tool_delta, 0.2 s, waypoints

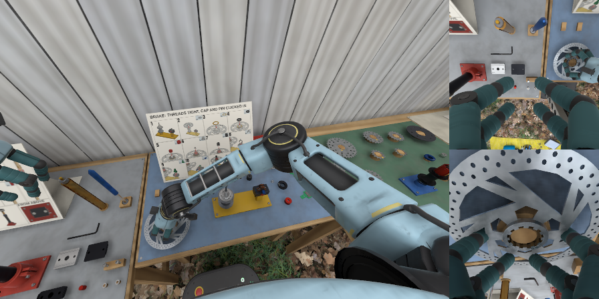R -221 600 175, -44 90 0, -1 0 -100, 77, tips 19 -45 131, 19 48 131, -19 14 127, -19 -20 129. L -408 296 158, 0 100 0, 98 0 21, 24, tips 19 20 131, 19 -20 131, -19 -20 131, -19 20 131. Base. Camera 1395, 0 76 66, 100 0 0

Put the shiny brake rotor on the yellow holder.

R498500497500500500485t500514500i500473498m500509503r500497501 L500500500500500500501t500500500i500500500m500500500r500500500 B500500500
